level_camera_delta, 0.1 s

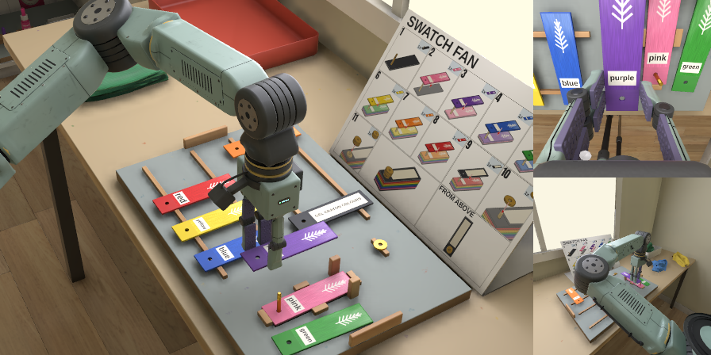R 8 794 817, -1 100 1, 50 1 -87, 39. Base. Camera 903, 1 63 78, 100 -1 0

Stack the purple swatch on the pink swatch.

R523508469500500499491 B500500500
